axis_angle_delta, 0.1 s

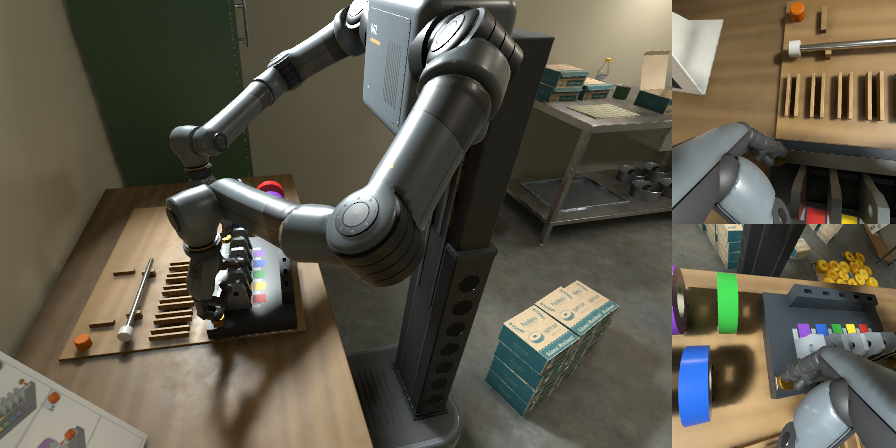R 515 -192 102, 32 -32 -89, -60 66 -45, 96, tips 17 -10 123, 29 104 124, 6 105 125, -13 41 66. L 470 103 113, -52 -39 -76, -59 -48 65, 96, tips 17 10 123, 29 -103 124, 6 -105 125, -13 -40 67. Base. Camera 394 718 673, -20 -80 -56, -97 23 2

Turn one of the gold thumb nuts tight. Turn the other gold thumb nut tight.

right position: 1.2 2.1 0.1; rotation: -0.02 -0.03 1.00 29.6; thumb: 0.0 0.0 0.0; index: 0.0 0.1 0.0; middle: 0.0 0.0 0.0; ring: 0.0 0.0 0.0
left position: 1.5 -1.2 -0.1; rotation: 0.02 -0.02 1.00 29.5; thumb: 0.0 0.0 0.0; index: 0.0 0.0 0.1; middle: 0.0 0.0 0.0; ring: 0.0 0.0 0.0
base: 0.0 0.0 0.0
